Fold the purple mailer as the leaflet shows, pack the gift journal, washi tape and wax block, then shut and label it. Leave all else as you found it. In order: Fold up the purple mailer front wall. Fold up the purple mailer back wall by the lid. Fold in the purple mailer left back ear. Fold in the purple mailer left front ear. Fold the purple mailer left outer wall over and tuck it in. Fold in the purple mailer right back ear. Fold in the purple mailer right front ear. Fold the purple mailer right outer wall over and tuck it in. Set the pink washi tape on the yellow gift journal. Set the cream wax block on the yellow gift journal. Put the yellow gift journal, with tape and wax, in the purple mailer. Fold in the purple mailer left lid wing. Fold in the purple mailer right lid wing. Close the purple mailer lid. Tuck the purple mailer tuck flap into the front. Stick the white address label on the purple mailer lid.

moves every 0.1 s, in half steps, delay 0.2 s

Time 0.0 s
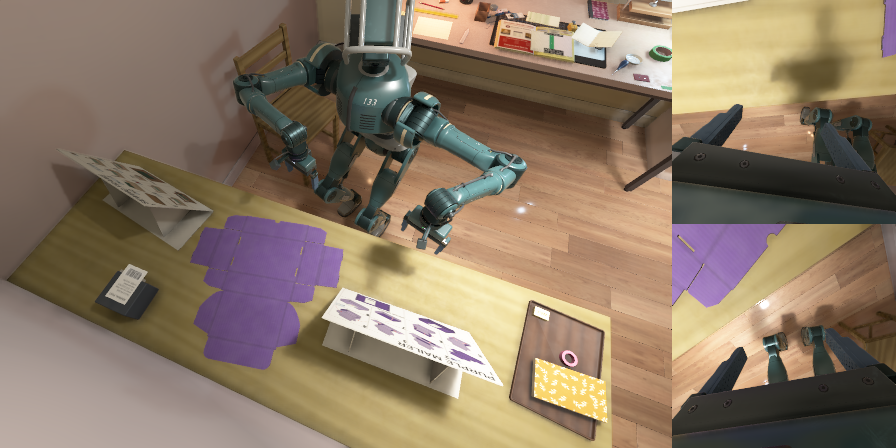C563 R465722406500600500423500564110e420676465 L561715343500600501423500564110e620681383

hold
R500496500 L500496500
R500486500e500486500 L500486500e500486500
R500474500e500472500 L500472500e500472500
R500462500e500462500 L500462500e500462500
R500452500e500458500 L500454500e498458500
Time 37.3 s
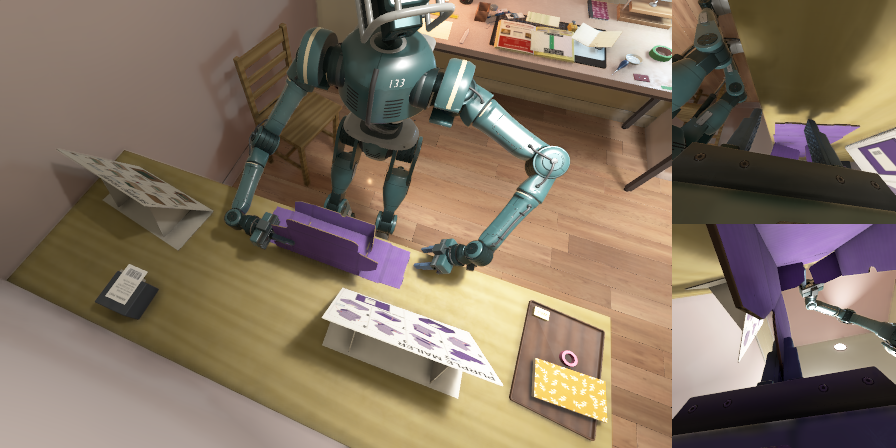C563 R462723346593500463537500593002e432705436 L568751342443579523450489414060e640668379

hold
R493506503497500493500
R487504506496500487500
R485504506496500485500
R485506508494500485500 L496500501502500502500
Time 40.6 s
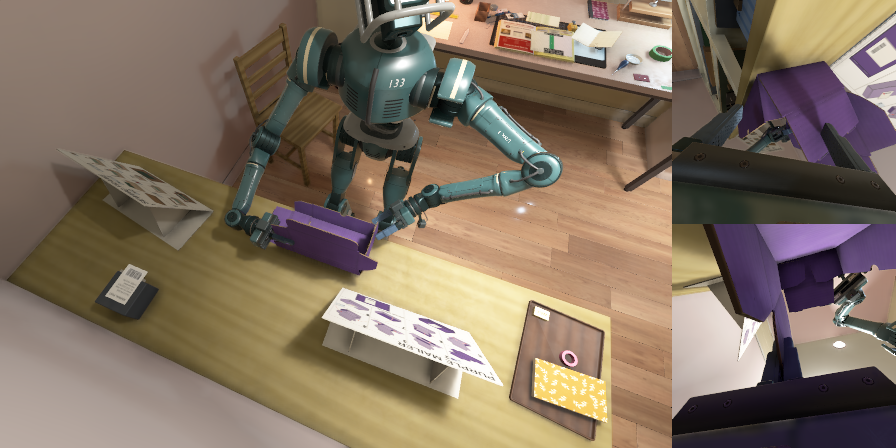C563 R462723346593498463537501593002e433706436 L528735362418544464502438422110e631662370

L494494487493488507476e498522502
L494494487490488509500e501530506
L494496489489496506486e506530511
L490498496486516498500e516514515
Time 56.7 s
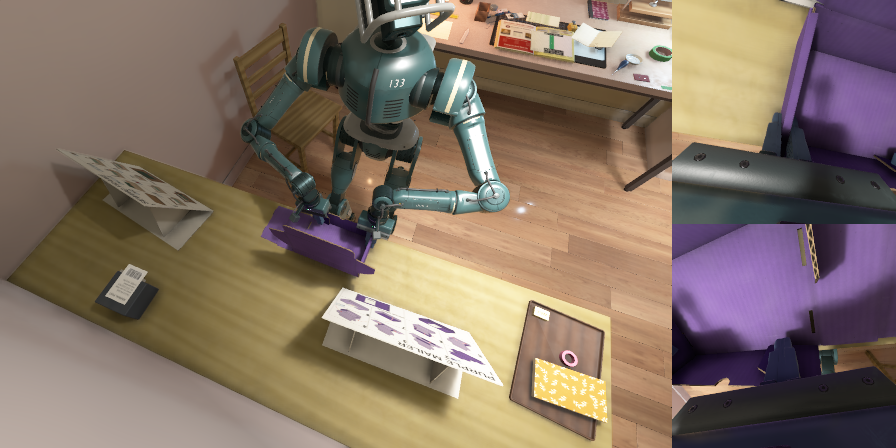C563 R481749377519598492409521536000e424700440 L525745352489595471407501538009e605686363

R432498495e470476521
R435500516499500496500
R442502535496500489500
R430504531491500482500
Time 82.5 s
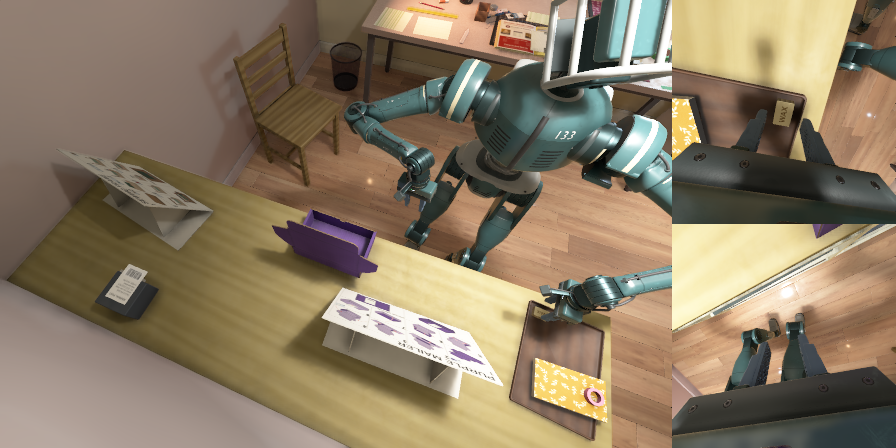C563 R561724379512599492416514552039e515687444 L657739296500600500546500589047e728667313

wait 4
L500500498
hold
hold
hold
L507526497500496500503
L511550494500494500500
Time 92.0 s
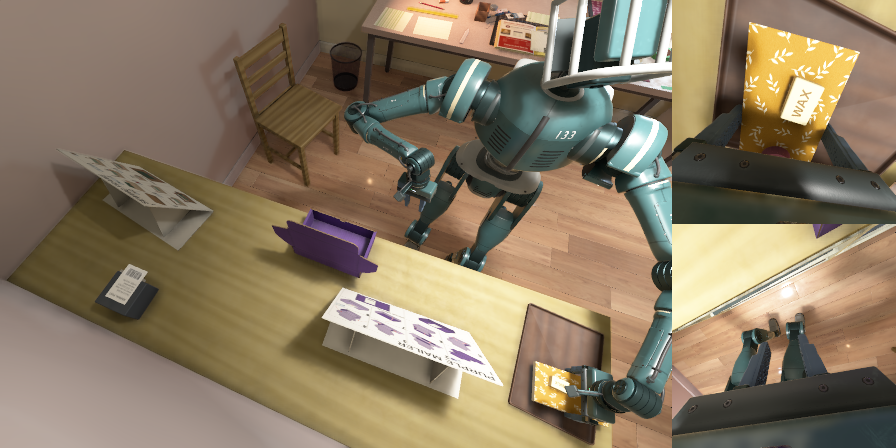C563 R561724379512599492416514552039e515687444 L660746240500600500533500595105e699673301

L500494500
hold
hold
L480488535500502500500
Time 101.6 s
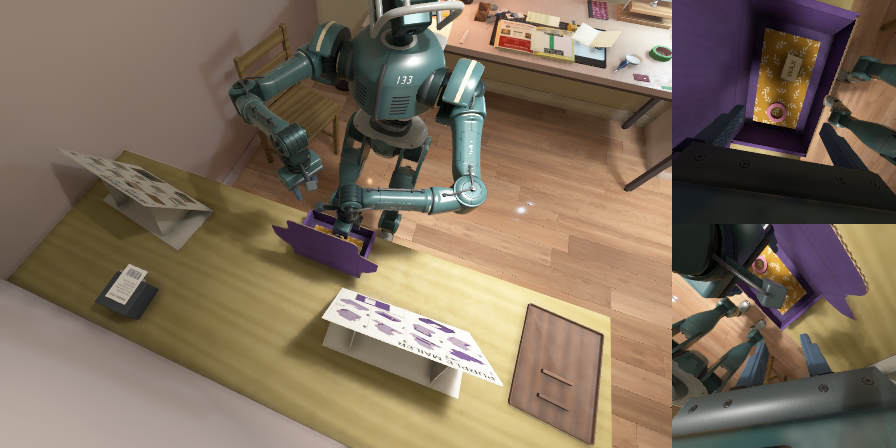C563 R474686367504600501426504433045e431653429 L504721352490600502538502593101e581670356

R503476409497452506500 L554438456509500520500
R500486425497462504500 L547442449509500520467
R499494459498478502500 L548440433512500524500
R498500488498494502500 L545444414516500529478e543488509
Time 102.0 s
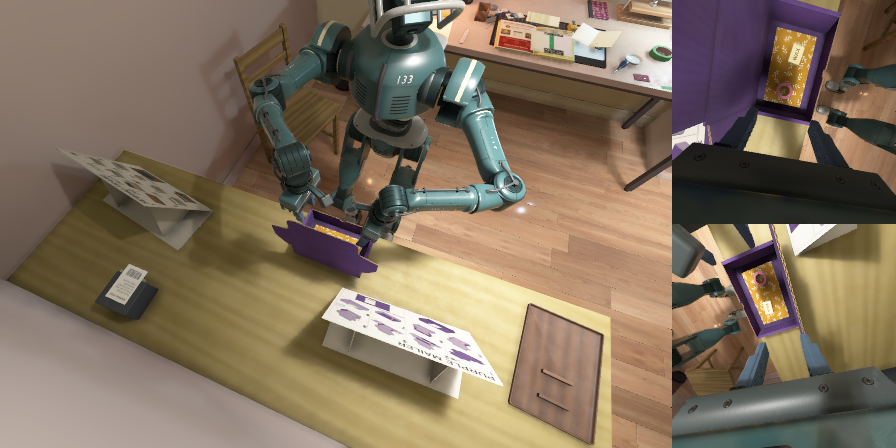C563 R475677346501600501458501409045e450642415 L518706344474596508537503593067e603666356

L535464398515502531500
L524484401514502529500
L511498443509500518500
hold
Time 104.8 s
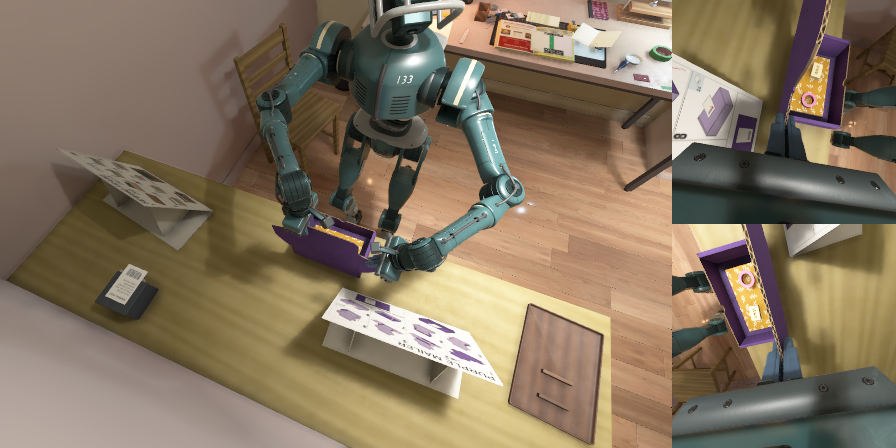C563 R474694341498600497463496407002e452649413 L519709322450584521537499593002e606671357

R503504509446500521500
R503504509444500521500
R503506509446500521500
R503508509446500521500
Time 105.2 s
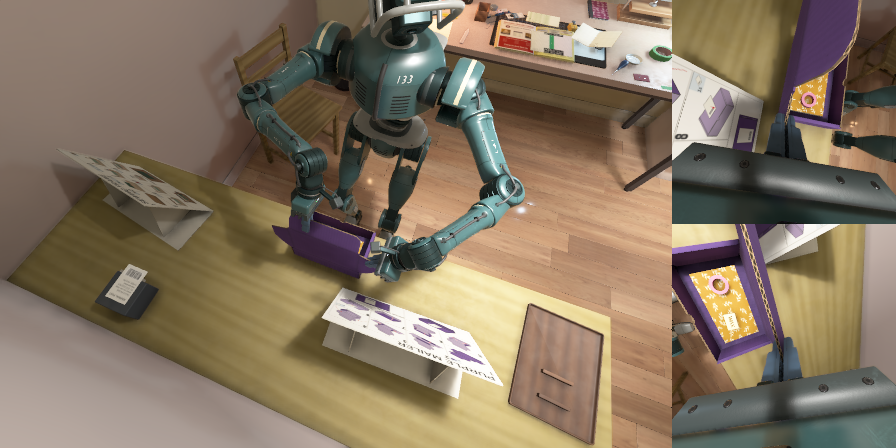C563 R474694343484591462466459415002e438651423 L519709322449584520537500593002e606671357

R501508506445500523500
R499510506446500521500
R499510504446500521500e497536506
R499512504446502521500e504540499
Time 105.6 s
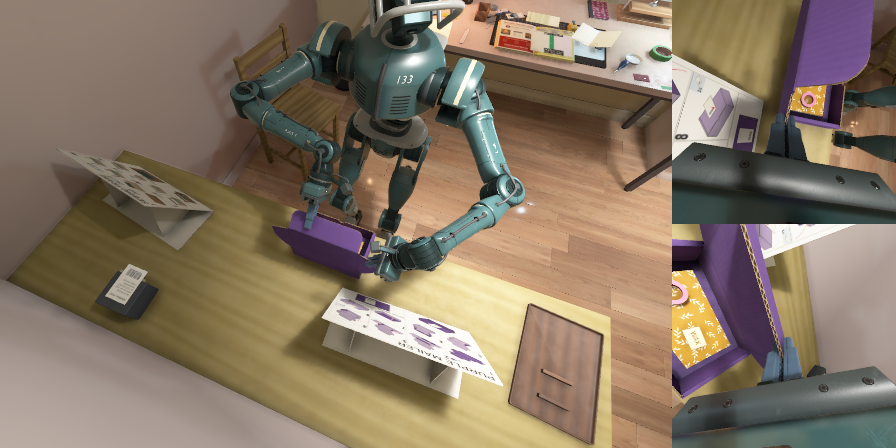C563 R475696345471563428477422441002e431656429 L519709322449584520538501593002e606671357

R498512502446502521500
R498512502448502522500
R496512499448502522500
R496514499446502521500e528550488
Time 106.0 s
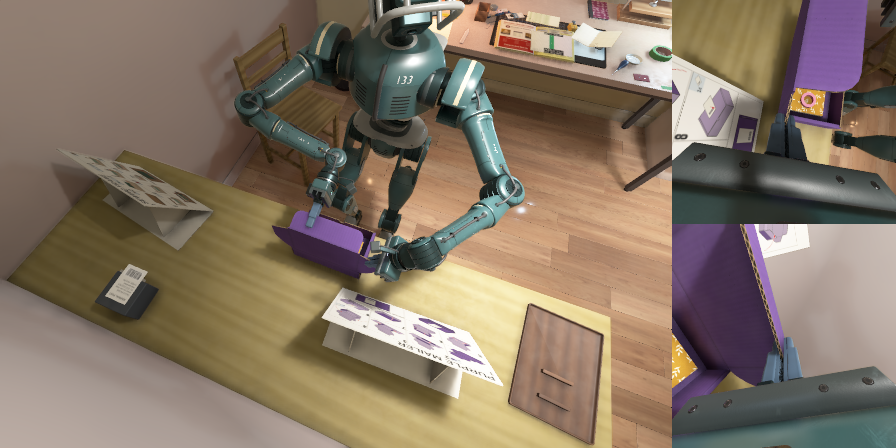C563 R476698346464522409492402480002e432665429 L519709323449584520537500593002e606672357

R496510499459502516500
R496502499505504497500
R496492499550504480500e472456512
R494488499567502473500e470434511
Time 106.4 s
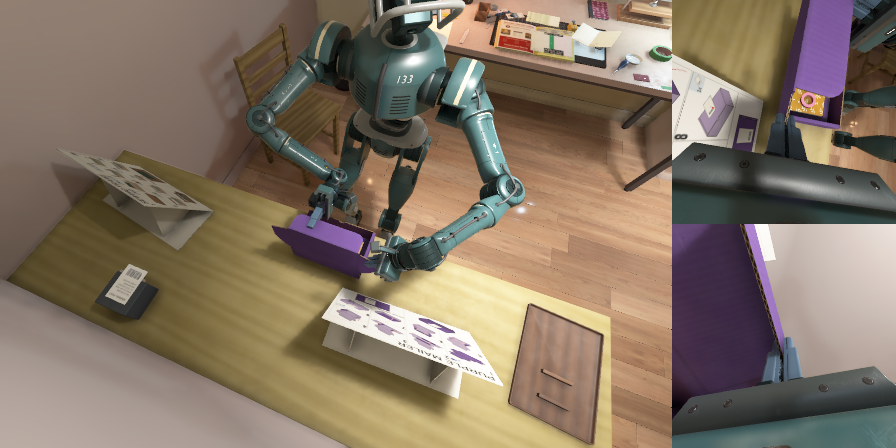C563 R476700346465481408507402518002e437675427 L519709323449584520537500593002e606671357

R494488497569502473500
R493490495569502473500
R495490495561502476522
R496494497537502486500
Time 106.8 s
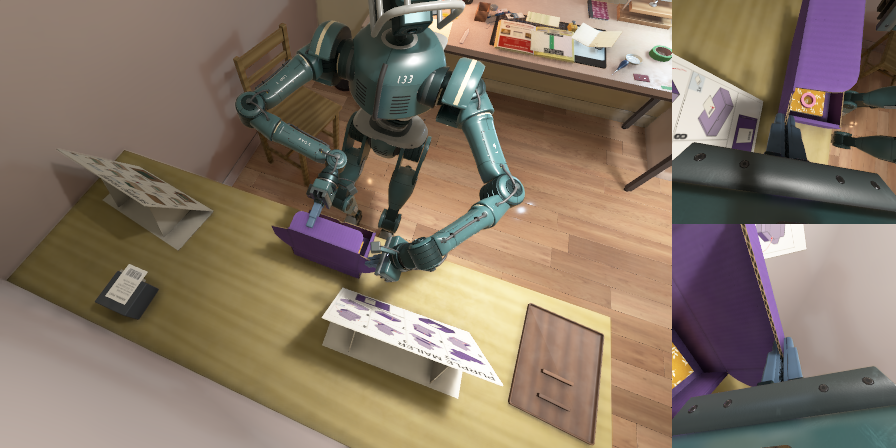C563 R476697346465530411490405472002e431663429 L519709323449584520537500593002e606671357

hold
hold
hold
hold
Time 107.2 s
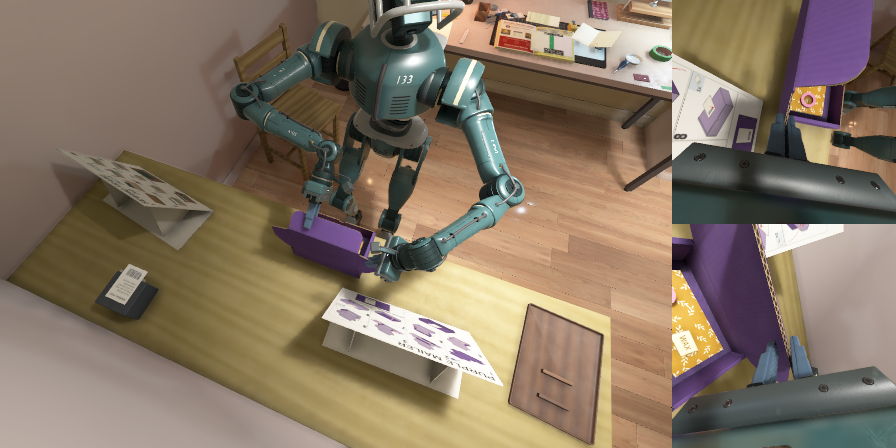C563 R475696345470558425479419445023e431657429 L519709322449584521537500593002e606671357

R501496504500500498500
R507484519502500498500
R513468535504500499504
R517462541507500497500
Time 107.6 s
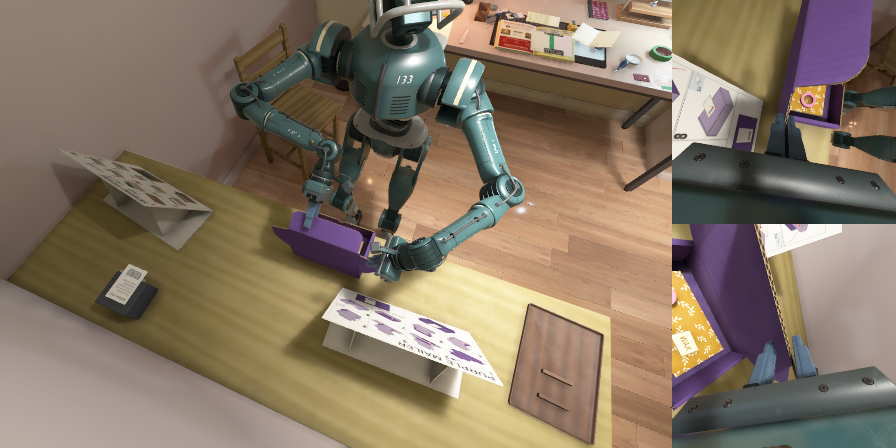C563 R475695346470559425478419446024e431657429 L519709322449584521537500593002e606671357

R510468540509500493500e490472513
R475482528519494481500
R444496517530488466504
R433506515533486457500
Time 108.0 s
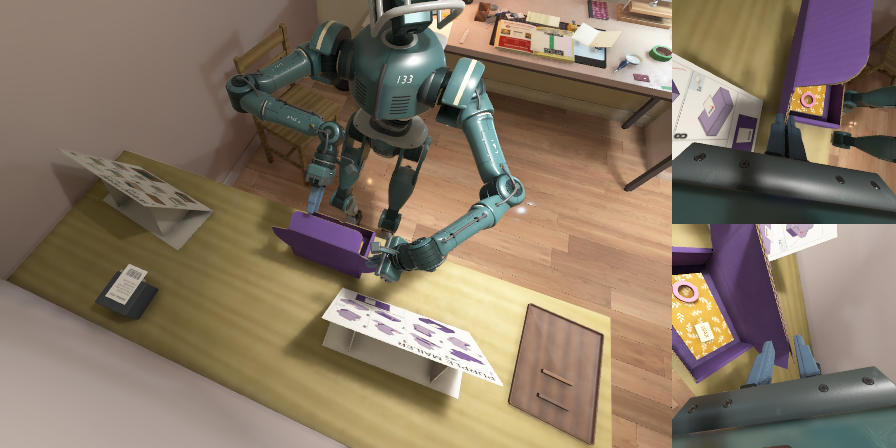C563 R478688355474565428476424440028e429652431 L519709322449584521537500593002e606671357

R435510514533486457504
R438516506531486457500
R442522496531486457504
R439524486531488457500
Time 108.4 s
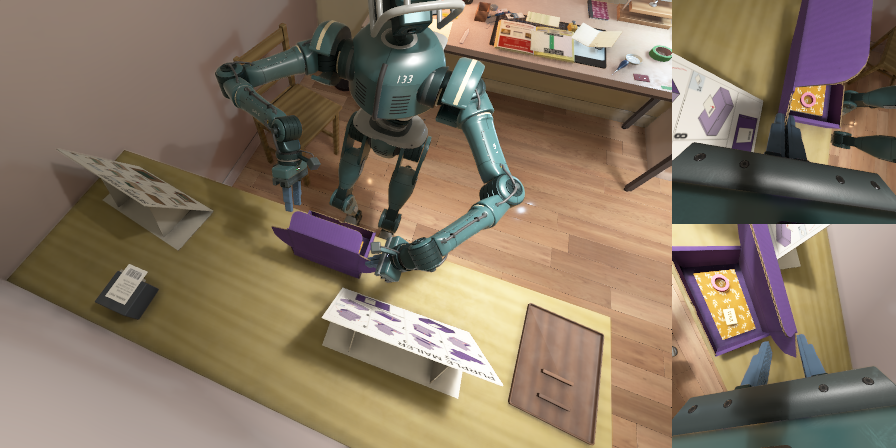C563 R463689358504584446463451421036e419652446 L519709322449584521537500593002e606671357

R444524481531488459500
R448522481529488462500
R454518482524490465500
R465512488518492475500
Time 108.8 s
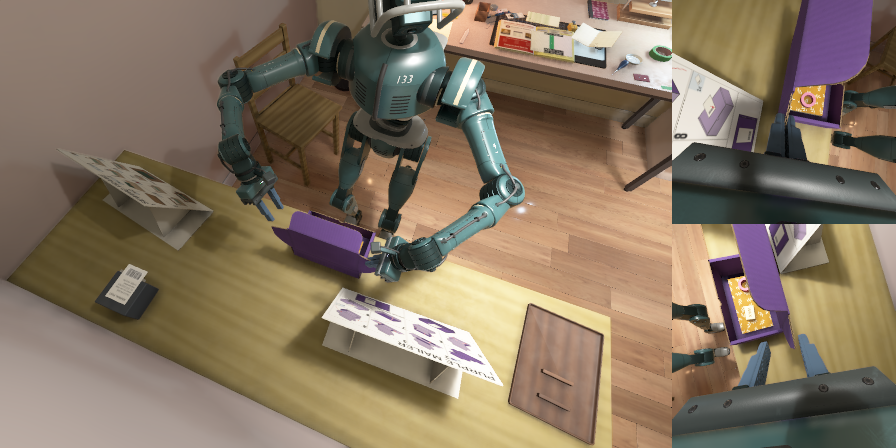C563 R450695355536588469460485410040e419658446 L519709322449584521537500593002e606671357

R483506493
R496500499500500498500
hold
hold
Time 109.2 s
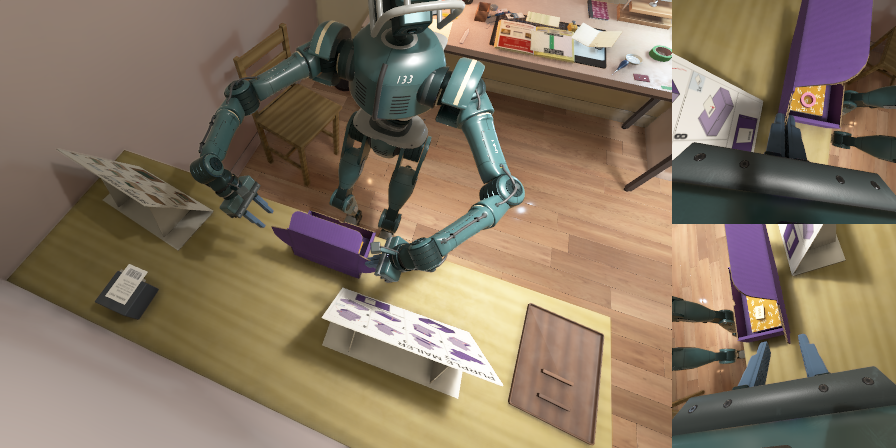C563 R445696352551584481464501407040e425660437 L519709322449584521537500593002e606671357

R498502498
R500506498500500502497
R515526494
R530546489498500502495
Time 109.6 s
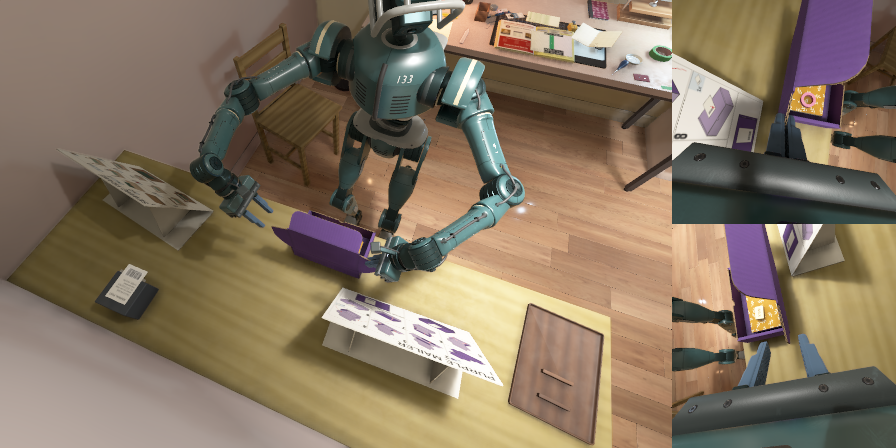C563 R444696352551584480463500407040e425660437 L519709322449584521537500593002e606671357

R535556484
R533554485498498502500e510520491
R520532491
R507510497498500500500
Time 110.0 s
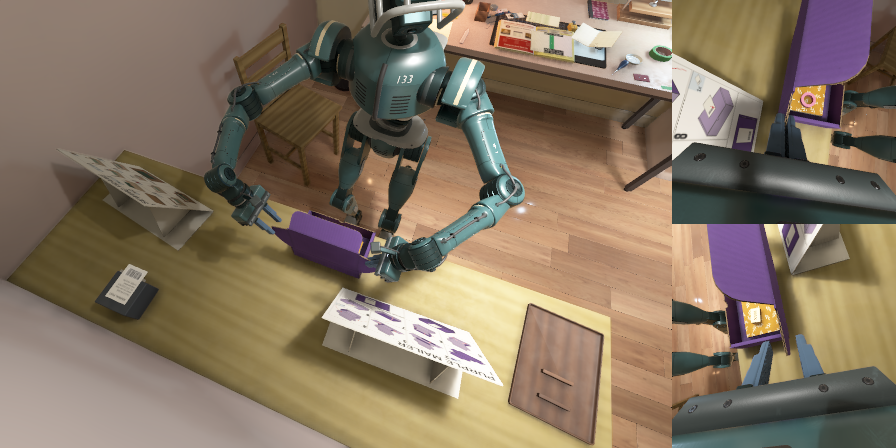C563 R451707350550584480464499407034e426664436 L519709322449584521537500593002e606671357

hold
R500498502500500500466
hold
hold
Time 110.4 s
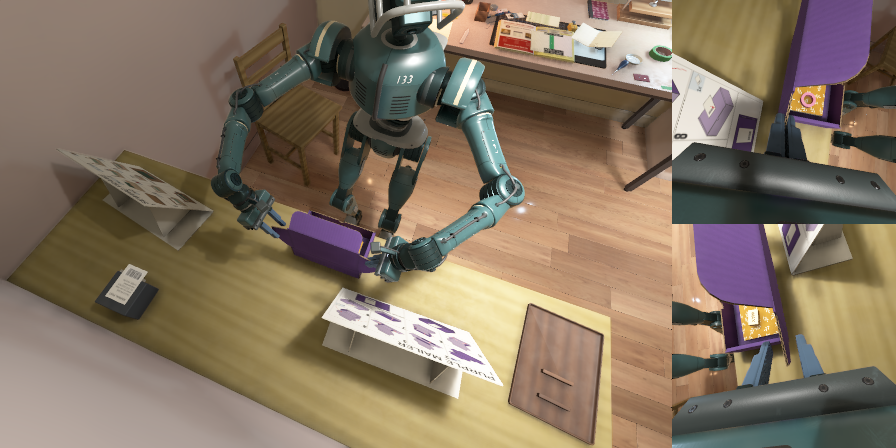C563 R452709349550584479464498407032e426666435 L519709322449584521537500593002e606671357

hold
hold
hold
hold
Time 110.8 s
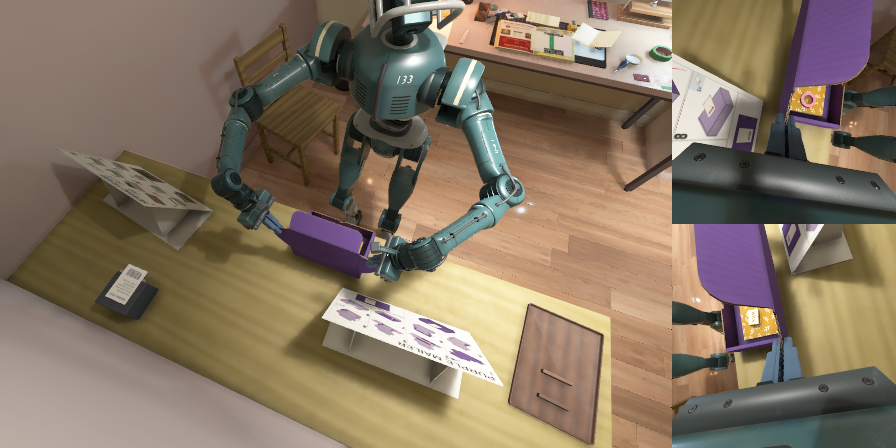C563 R452709349550584479464498407002e426665435 L519709322449584520537500593002e606671357

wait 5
R503500505498526500500 L503502507498474500500
R507500509498550500500 L506502511498450502500
R508500513498558498500 L505502517498442502500e556494515
R508500511500558498500 L504502515500442500500
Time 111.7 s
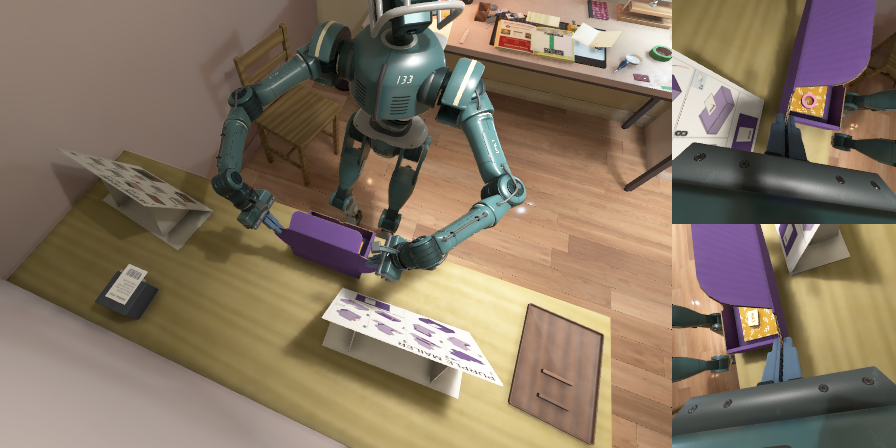C563 R453709349548584475457498410002e425666438 L519709323448584516529501596002e609672358

R511500510498558498500 L502502514500442500500
R511500510498558498500e483482532 L499502516500442502500
R513500510498558498500 L497502518500442502500
R513500510498558498500 L495504515502442502500
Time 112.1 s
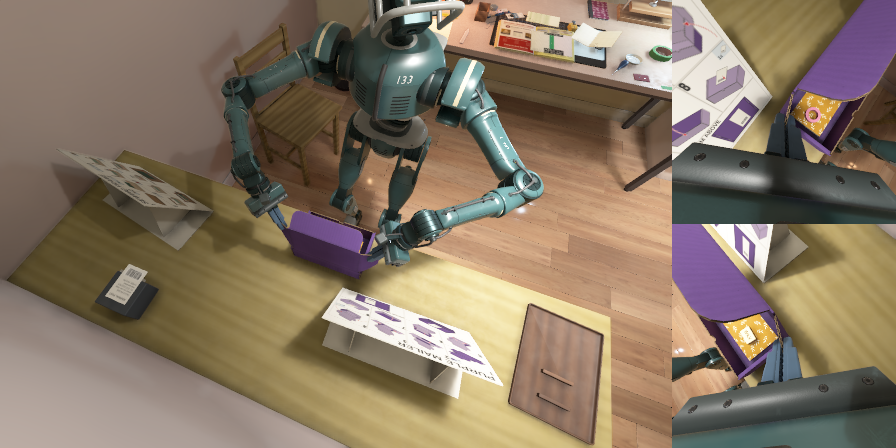C563 R455709352533583455422497437002e418665449 L520709326445583489485503599002e619671361

R515502509496558497500 L495504515499440504500
R515502507494560497500 L493504517499440504500
R515504507494558497500 L493506517497442506500
R517504509490556496500 L493506517495444507500
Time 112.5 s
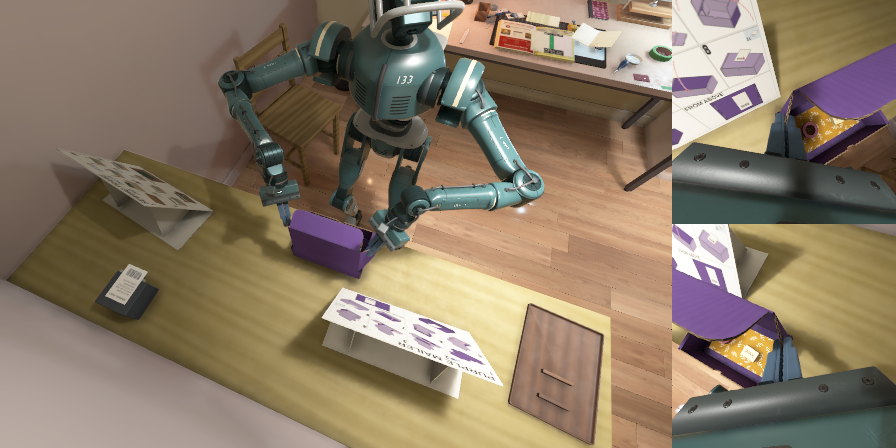C563 R458710354510581442403496477002e417663451 L519709330453581465444503583002e619672361

R518508511487556496500 L493508519492444511500
R518510511480554497500 L494512521488446514500
R517518519472544499500 L500518526479456519500
R516524527463530504500 L507526532470468521500e480540511
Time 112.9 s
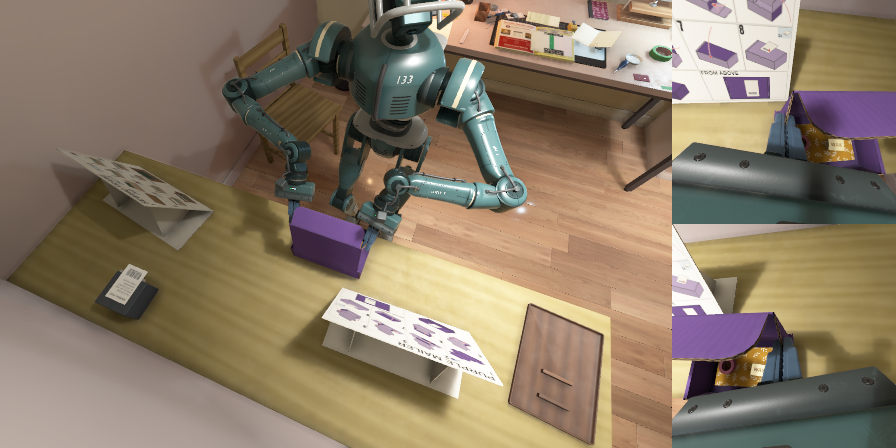C563 R462710356484576437402497521002e420667446 L517710334469576443414503551002e609677359

R515532535456516511500 L512534536460482522500e497544518
R512540536450506518500e506558523 L516540535452496520500e510550524
R510544536450500522500 L517546533448500520500e514554529
R507548534450498522500 L517550529448502518500e505552531
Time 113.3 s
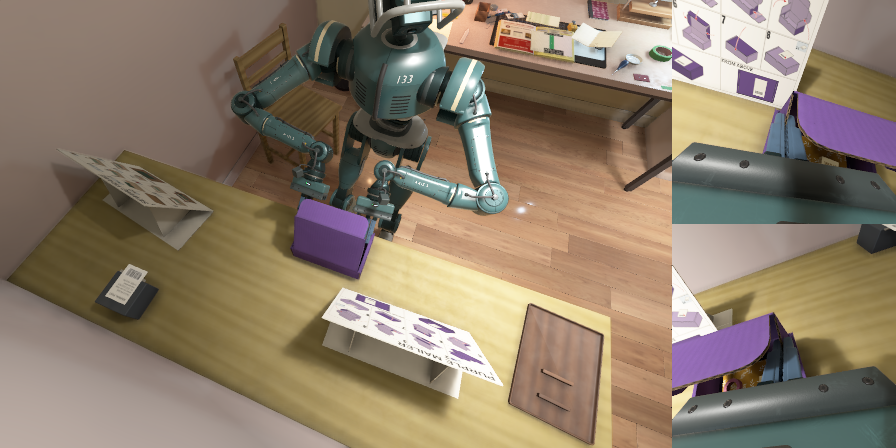C563 R466715362465554423410503543002e423678445 L518714342474554420404497529002e603686362

R504550527450498522500 L514552525448502518500e497550532
R504550523452498522514 L513552520451500516500e487548530
R502532514471500514500 L508534511470500509500
R501514504489500504500 L504516503489500502500
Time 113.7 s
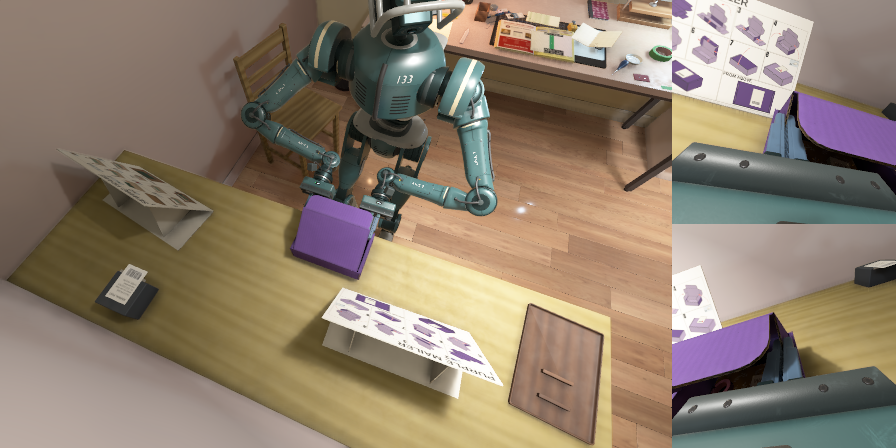C563 R469724369461513409408505539002e427691450 L521724349467512406406495533002e604698368

hold
R501502506
R513502535
R522504562506498501500
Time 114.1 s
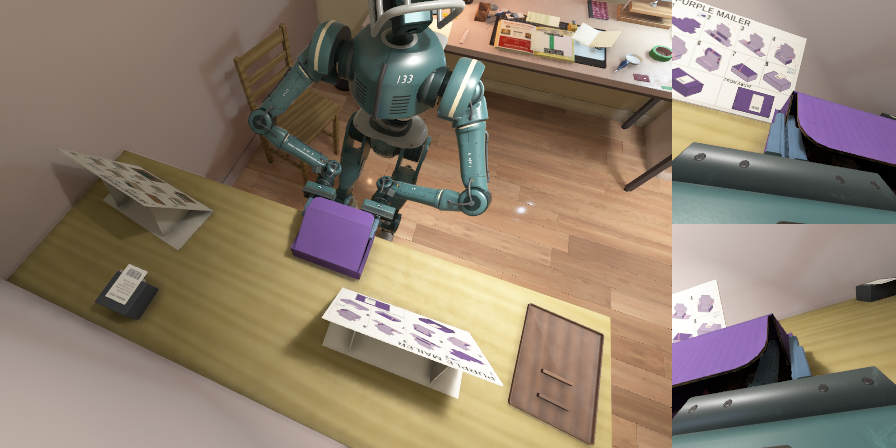C563 R470728371462497408408505538016e430696450 L522728350467498406406496533002e603701371

R500502561521482508500
R469500541536464516506e425414561
R469494517543458519500e422386556
R482486499548458518507e444388547
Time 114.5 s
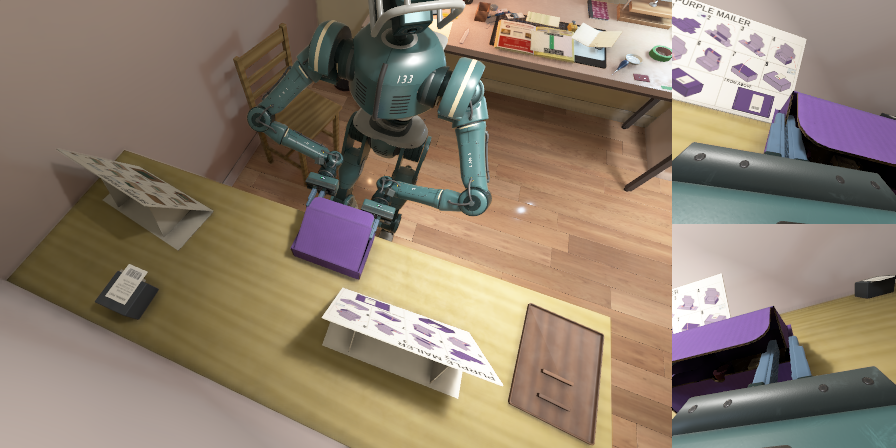C563 R472729382467504406406500533016e426695457 L522728350467498406406496533002e603701371

R487478496550460518500
R484472501550464518507e472400548
R490464498546466518500
R499460494542470515500
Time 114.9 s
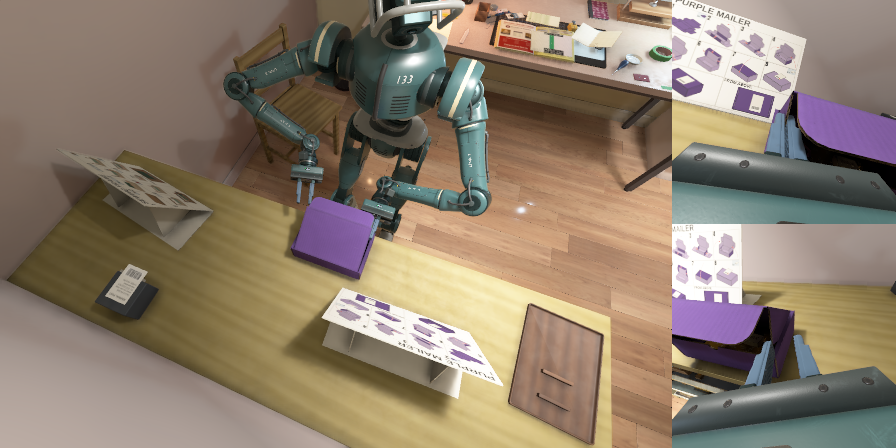C563 R466726384494535406402481499028e413671468 L522728350467498406406496533002e603702371

R510464489542470515508
R523468484542468515500
R530474481540470513508
R525484482533474511500
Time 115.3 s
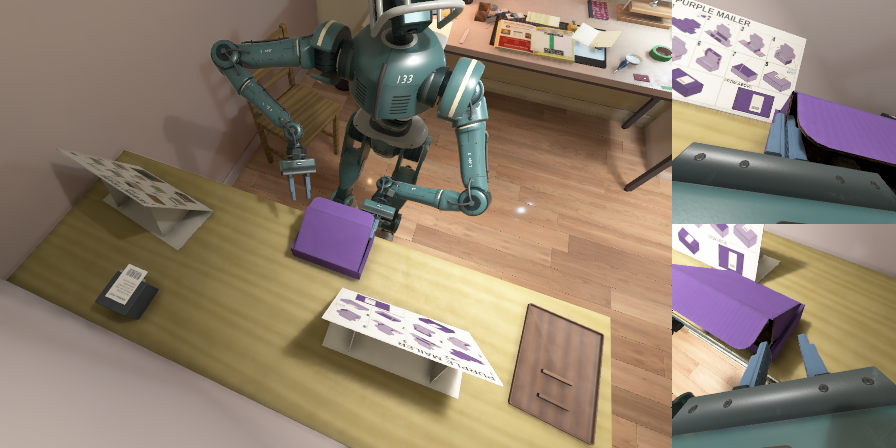C563 R466718383510564424409475467043e411648469 L522728350467498406406496533002e603702371

R518492487525478510500
R516498488523482508500e572418443
R518498487523482508507e563444452
R519496483523480510500e541474460
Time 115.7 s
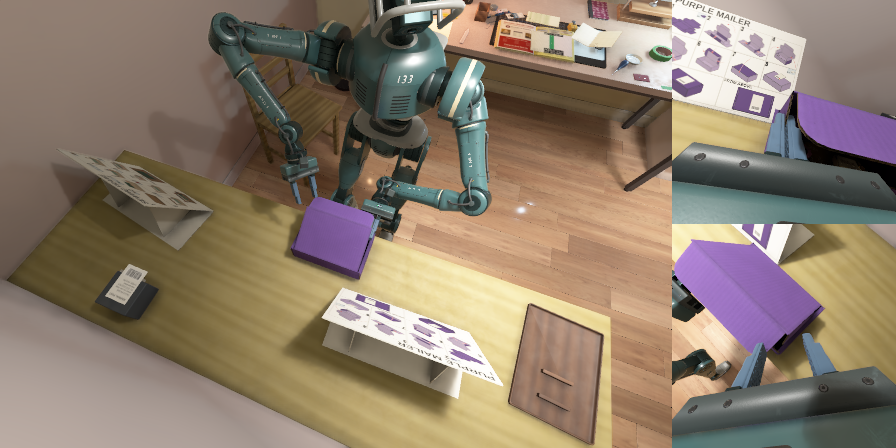C563 R471714379517581445421478443051e424621453 L522728350467498406406496533002e603702371

R519496483523480510500e513508470
R522498487525478510500e497534471
R527500486529476511500e496546463
R549510474536470514500e522560427
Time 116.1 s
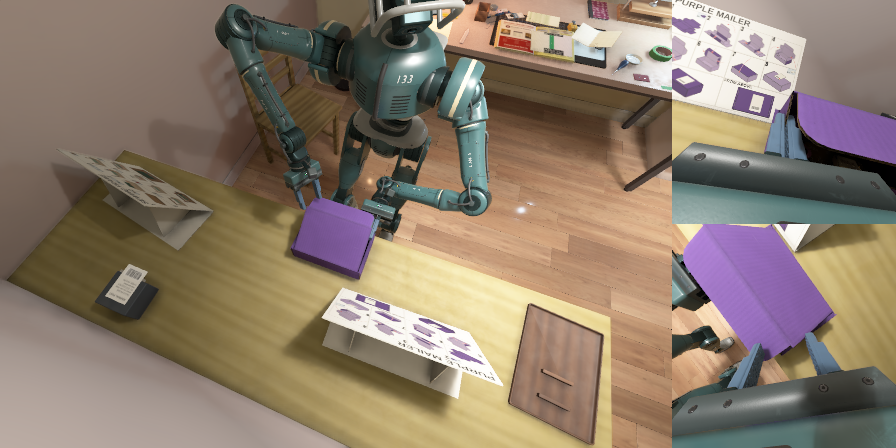C563 R475713376518591462432484429058e433615444 L522728350467498406406496533002e603702371

R571520463542464515500 L500502500502500500514
R571522465548464516500
R557516477544468515500 L505502507502500500516
R532518491527480510500 L514500539e513520518
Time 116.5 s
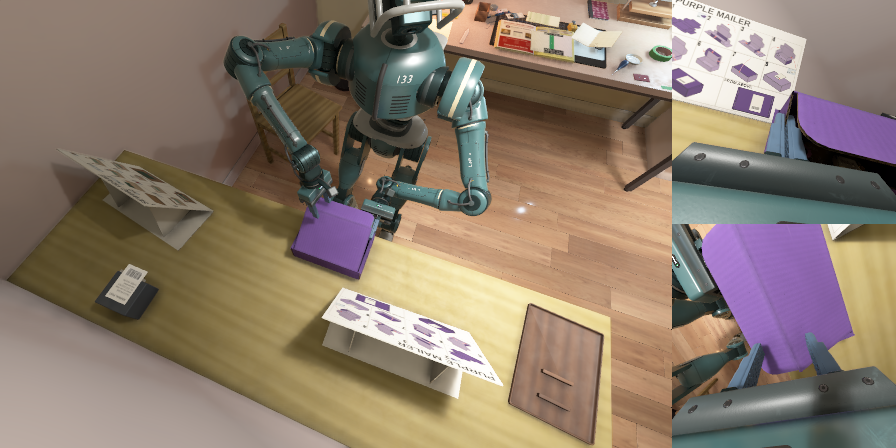C563 R486715370514599492451500413058e439627429 L522728350467498406406496533003e603702371

R508522499 L528500561501506496500e541530535
R497516504 L542496537505526483500e592482517
L547490498509546469497
L532486469512552462500
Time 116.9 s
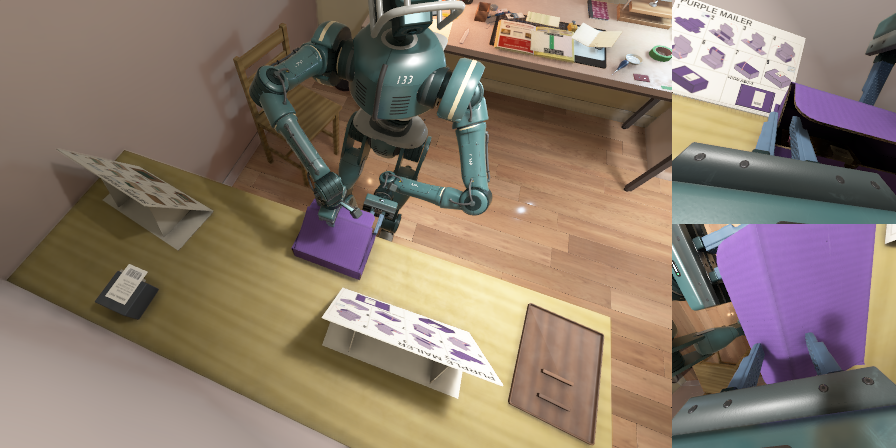C563 R494719367505599515465516408058e453635416 L525728358465499406406497535019e607705375

R498502500 L507486455517548458495
L487490441520540455500
L475496429520534453500e518410479
L466498425519530457500e485420467
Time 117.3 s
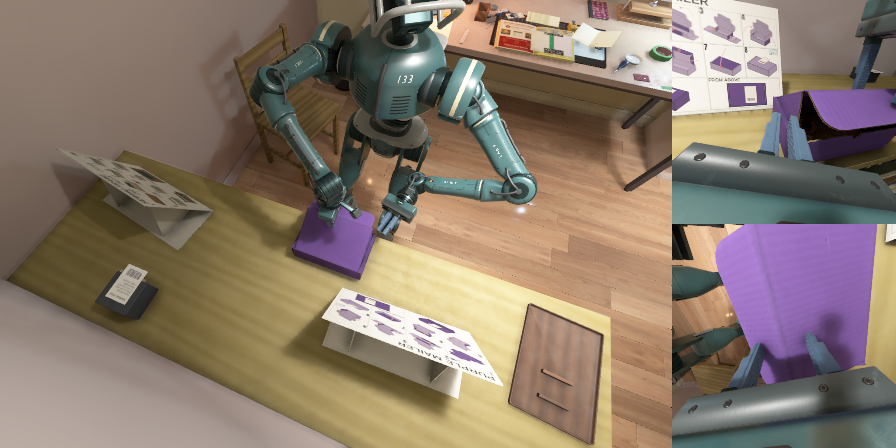C563 R494719367505599515465515408058e453635416 L532726353438522425426515566011e631683372

L460498433521524461500e460426459
L454500436519526461496e435420453
Re500500500 L441510442512540463500e409408450
L441512452507544473500e401408461
